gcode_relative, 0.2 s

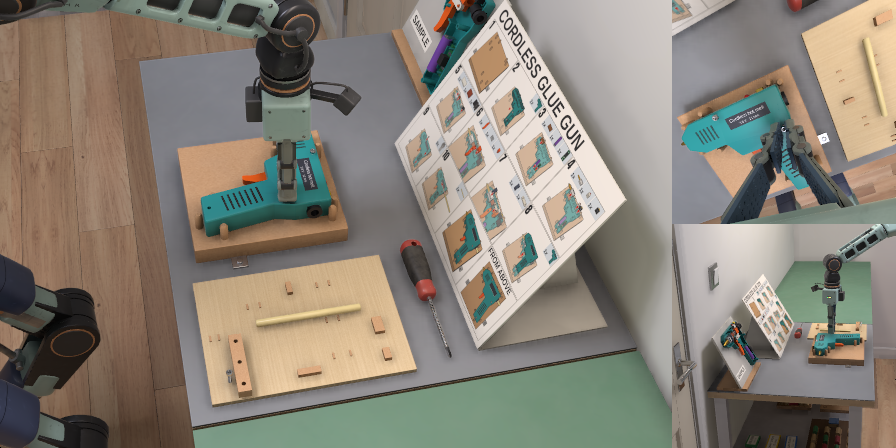R 519 -74 909, 0 0 -100, -16 -99 0, 7. Base. Camera 338 -1027 1880, 17 66 -73, 97 -23 3

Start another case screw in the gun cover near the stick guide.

G91 G1 X0.0 Y0.3 Z-4.2 A0.0 B0.0 C5.4 S5.0
